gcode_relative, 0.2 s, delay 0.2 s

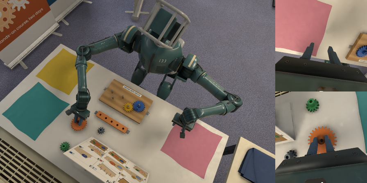R 666 -215 848, 54 1 -84, 0 -100 -1, 24. L 388 333 944, 1 0 -100, 1 -100 0, 48. Base. Camera 763 208 1955, -39 -17 -90, -51 86 6

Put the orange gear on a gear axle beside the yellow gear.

T1 G91 G1 X-18.7 Y6.3 Z22.4 A0.0 B0.0 C1.7 S0.7
